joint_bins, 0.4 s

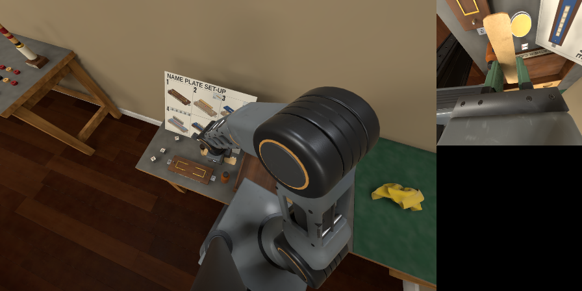R joints -69 25 125 -14 34 -20, 212 318 157, 11 -11 -99, 98 20 8, 27. Torso joints 585. Base. Head 31 65. Camera -8 198 791, 36 22 -90, 52 -86 0

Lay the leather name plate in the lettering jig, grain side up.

87 169 85 130 133 167 58 128 128 128 128 128 128
